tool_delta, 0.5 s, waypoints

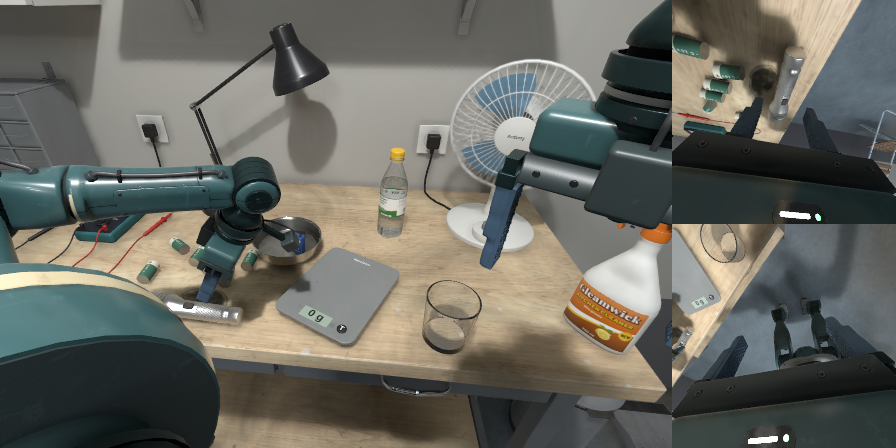R 176 175 183, 0 100 0, 76 0 -65, 110. L -206 397 424, -46 89 5, -11 0 -99, 57. Camera 494, 0 55 83, 100 0 0

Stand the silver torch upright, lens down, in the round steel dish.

R500500500 L499501501500499500519
